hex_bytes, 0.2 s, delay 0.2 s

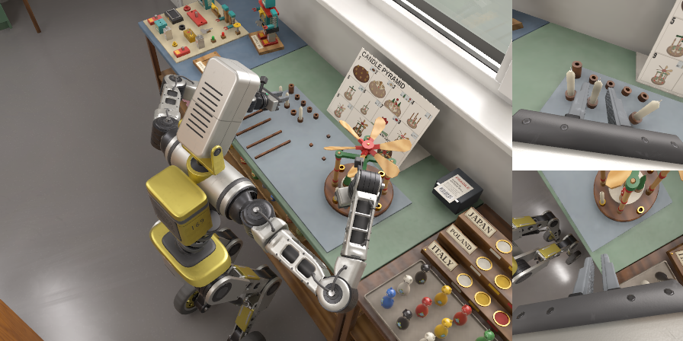R 229 1218 837, -7 94 34, 98 0 20, 13. L 56 1424 1525, 68 42 60, 66 0 -75, 28. Base. Camera 1508, -3 78 62, 100 4 0

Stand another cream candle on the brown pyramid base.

800800800800800800E098037FB8258088097FABF3800800800
